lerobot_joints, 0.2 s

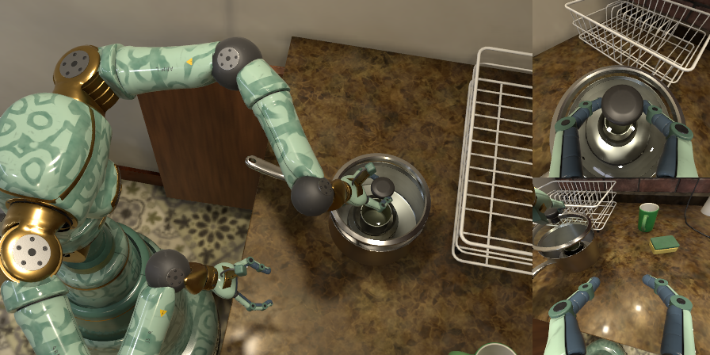R joints 67 54 -48 139 44 -85 146, 415 -124 1093, 82 20 -53, 24 -97 1, 42, tips 0 -27 97, 0 26 97. L joints 114 12 -114 74 -119 84 12, 572 95 1069, 64 48 -60, 61 -80 0, 34, tips 0 24 96, 0 -21 96. Torso joints 378. Camera 503 -511 2308, -9 43 -90, 98 20 -1
{"right_j1.pos": 67.4, "right_j2.pos": 54.4, "right_j3.pos": -47.7, "right_j4.pos": 139.0, "right_j5.pos": 43.8, "right_j6.pos": -84.6, "right_j7.pos": 146.1, "right_grip.pos": 51, "right_thumb_x.pos": 0.0, "right_thumb_y.pos": -26.8, "right_thumb_z.pos": 96.8, "right_index_x.pos": 0.0, "right_index_y.pos": 26.1, "right_index_z.pos": 96.7, "left_j1.pos": 113.5, "left_j2.pos": 12.0, "left_j3.pos": -114.4, "left_j4.pos": 74.2, "left_j5.pos": -119.4, "left_j6.pos": 84.0, "left_j7.pos": 12.2, "left_grip.pos": 41, "left_thumb_x.pos": 0.0, "left_thumb_y.pos": 23.8, "left_thumb_z.pos": 96.0, "left_index_x.pos": 0.0, "left_index_y.pos": -21.2, "left_index_z.pos": 96.4, "t1.pos": 377.9}

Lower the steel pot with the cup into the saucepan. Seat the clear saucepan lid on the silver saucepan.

{"right_j1.pos": 67.4, "right_j2.pos": 54.5, "right_j3.pos": -47.7, "right_j4.pos": 139.0, "right_j5.pos": 43.8, "right_j6.pos": -84.5, "right_j7.pos": 146.1, "right_grip.pos": 51, "right_thumb_x.pos": 0.0, "right_thumb_y.pos": -26.7, "right_thumb_z.pos": 96.8, "right_index_x.pos": 0.0, "right_index_y.pos": 26.2, "right_index_z.pos": 96.7, "left_j1.pos": 113.6, "left_j2.pos": 12.0, "left_j3.pos": -114.3, "left_j4.pos": 74.2, "left_j5.pos": -119.4, "left_j6.pos": 84.1, "left_j7.pos": 12.2, "left_grip.pos": 23, "left_thumb_x.pos": 0.0, "left_thumb_y.pos": 3.4, "left_thumb_z.pos": 89.2, "left_index_x.pos": 0.0, "left_index_y.pos": 8.7, "left_index_z.pos": 82.4, "t1.pos": 378.0}
